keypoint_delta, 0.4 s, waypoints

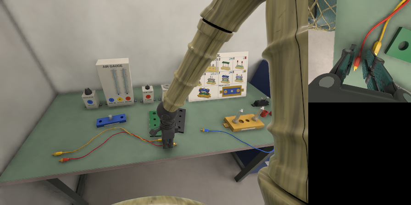R 68 595 382, 7 100 0, -9 0 100, 26. Base. Camera 622, 0 64 77, 100 0 0

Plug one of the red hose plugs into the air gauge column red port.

R499510500 B500500500
